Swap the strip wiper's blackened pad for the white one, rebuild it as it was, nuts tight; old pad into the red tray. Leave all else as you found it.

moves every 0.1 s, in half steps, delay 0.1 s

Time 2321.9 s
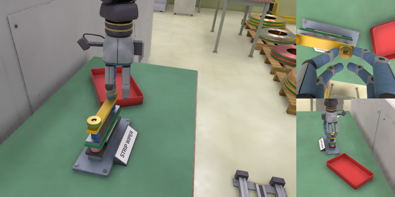C533 R488576376500600500494500600024t519481646i518521646m482506642r482492642e540455323

R498500502500486500500r500503499
R498498504500468500500
R499498508500448500500i500482494m500498499
R495500511500426500500
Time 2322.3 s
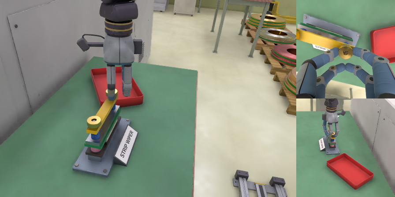C533 R488576377500600500474500597024t519481646i518521647m482505642r482492642e540455323

R491500513500406500500t499510497i500483494m500499500r500501500
R489500513500392500500i500484495
R491500513502386500500i500485495m500500501
R487500508502386502500t499509497i500486496r500500501
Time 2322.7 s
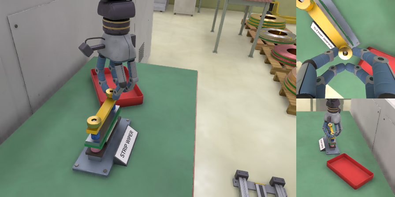C533 R486576379500600500424500565024t519480646i518520647m482506642r482492642e539457325

R485498508502386502500t499508497i500488496m500502500r500498501
R482500504500386500500t499507498i501489497m500503501r500497502
R482500500502386500500t499506498i501491497m500505501r500496501
R484500500502386500500t499505499i501493498m500504502r500496502
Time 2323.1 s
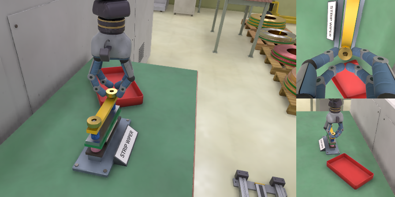C533 R482576380500600500402500481024t520479647i518520647m482509643r482489644e537458326

R483500496502386500500t499506498i501493498m500503501
R485500490500386500500t499507498i501491497m500501500r500499500
R488500487500388500500t499507498i501492498
R490500485500388502500i501492498
